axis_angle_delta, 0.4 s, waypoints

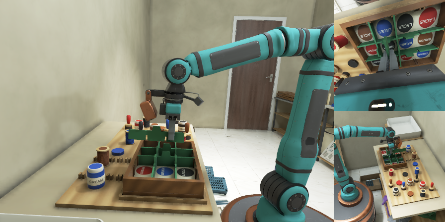R 539 34 134, 3 -1 -100, 11 99 0, 4. Camera 619 707 366, -9 -97 -21, -100 9 3

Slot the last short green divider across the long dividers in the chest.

position: -2.4 10.8 -1.1; rotation: 0.37 -0.63 -0.69 0.9; gripper: 0.0
